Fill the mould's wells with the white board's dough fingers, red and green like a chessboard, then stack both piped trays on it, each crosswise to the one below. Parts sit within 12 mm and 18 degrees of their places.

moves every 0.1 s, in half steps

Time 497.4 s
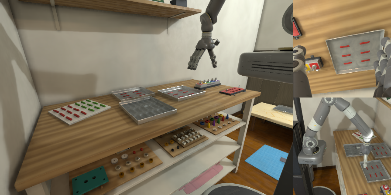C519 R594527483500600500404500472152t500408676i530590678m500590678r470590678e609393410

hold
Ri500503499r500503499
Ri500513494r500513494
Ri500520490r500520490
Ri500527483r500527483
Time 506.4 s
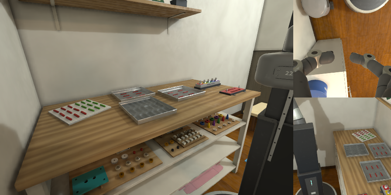C519 R577526223505600502593495537029t500473658i530625657m500525660r470625657e588391294

B506500473
B508500464
B510500456
R500498502 B512499448
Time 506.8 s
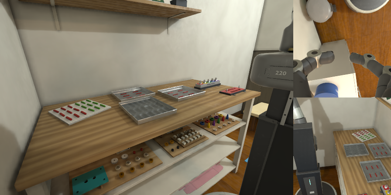C519 R564526225505600502595495529029t500473658i530625657m500525660r470625657e581391295

B514499441
B516499436
R498500502 B517499431
B517499426
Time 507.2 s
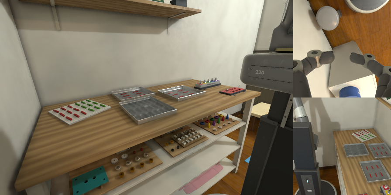C519 R534526235505600501600495508029t500473658i530625657m500525660r470625657e566391300

B518499423
B519498421
B519498420
B519498421
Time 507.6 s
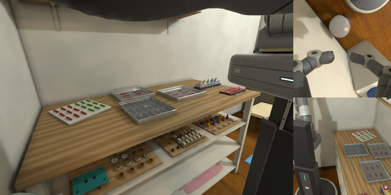C519 R507526251505600500599495487029t500473658i530625657m500525660r470625657e550391309

B518498423
B518498425
B517499429
B516499434
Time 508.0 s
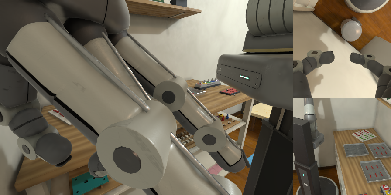C519 R479526278505600498592495462029t500473658i530625657m500525660r470625657e537391321

B515499438
B513499444
B511499452
R502500498 B509499460
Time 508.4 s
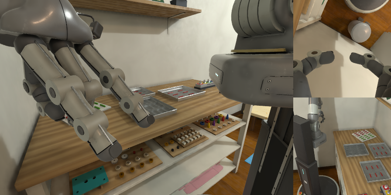C519 R465526300505600497584494446029t500473658i530625657m500525660r470625657e530391331

B507499469
B505499478
B503499486
R500500498
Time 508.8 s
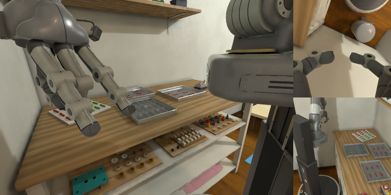C519 R460526309504600497580495441029t500473658i530625657m500525660r470625657e527391336

hold
hold
hold
hold
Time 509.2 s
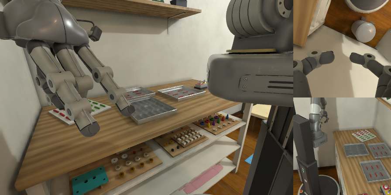C519 R460526309504600497580495440029t500473658i530625657m500525660r470625657e527391336

R500502500 B500500500
R500510500e500510500
R500524500e500524500
R500538500e500536500
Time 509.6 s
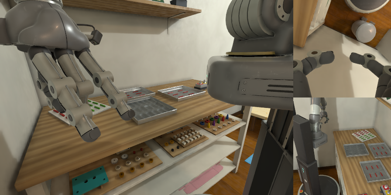C519 R460529309504600497580495440029t500473658i530625657m500525660r470625657e527394336

R500548500e496544499
R500550500e496546499
R500546500e498544500
R502542500e500542500
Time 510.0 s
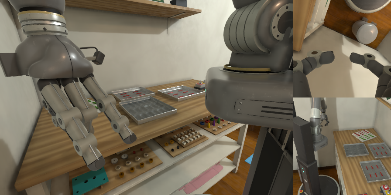C519 R460539309504600497580495440029t500473658i530625657m500525660r470625657e526404336

R502540500e500540500
R500538500e502538500
R500538500e500540500
R500538500e500540500
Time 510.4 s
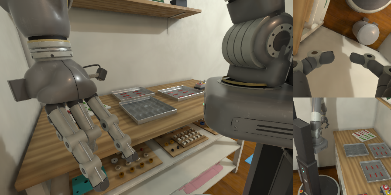C519 R460548309504600497580495440029t500473658i530625657m500525660r470625657e526412336

R500536502e502538500
R500526502e508536501
R500512500e508522501
hold
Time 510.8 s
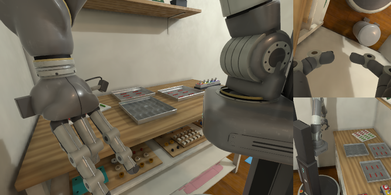C519 R460554309504600497580495440029t500473658i530625657m500525660r470625657e527420336

hold
hold
hold
R497502506500504500500t500497500m500503500
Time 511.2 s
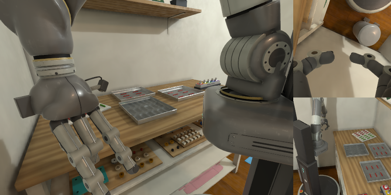C519 R460554309504600497580495440029t500473658i530625657m500525660r470625657e527419336

R491504517500510500500t500496500m500504500
R478508541500522500500
R465512567500536500500
R452516591500550500500
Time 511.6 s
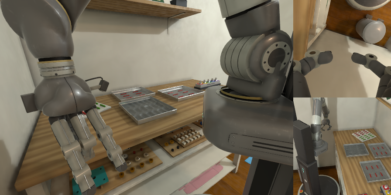C519 R456555318504600496569495428037t500469658i530625657m500529660r470625657e524421338

R443518607500560500500
R440520615500564500500
R437520616500564502500
R437520616500564502500
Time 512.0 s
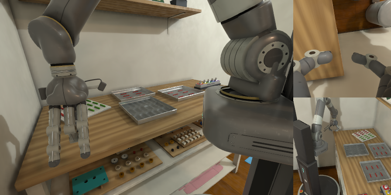C519 R442560342502600495528494404037t500469658i530625657m500529660r470625657e515426344

R439520617502564500500e451534523
R439520617502564500500e449540521
R438520614502564502500e450544527
R437520616502564502500e449548531
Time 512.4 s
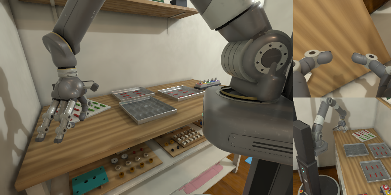C519 R430564364500600494484495401037t500469658i530625657m500529660r470625657e504435350

R437520616502564502500e447554533
R438520614502564502500e449560533
R438520614502564502500e448568537
R438520614500562502500e450576539
